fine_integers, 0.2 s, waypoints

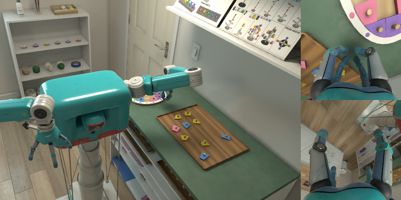R 341 -245 323, 0 0 -100, 0 100 0, 126, tips 0 -73 123, 72 0 123, 0 72 123, -72 0 123. L -104 590 81, -1 0 -100, -99 -11 1, 21, tips 0 17 123, 17 0 123, 0 -17 124, -17 0 123. Base. Camera 1119 -318 1094, -69 44 -57, 48 87 9
34078,-24479,32296,-44,31415,46,12610,0,-7257,12321,7240,0,12327,0,7240,12327,-7240,0,12327,-10355,59003,8051,23363,-20910,-204,2071,0,1711,12323,1698,0,12328,0,-1701,12355,-1688,0,12301,0,0,0

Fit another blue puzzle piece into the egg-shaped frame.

34086,-24477,32264,-43,31412,49,12610,0,-7253,12323,7235,0,12329,0,7235,12329,-7235,0,12329,-3943,59456,7917,25588,-18110,-221,2107,0,1656,12338,1710,0,12326,0,-1638,12350,-1700,0,12298,-3,1,-5
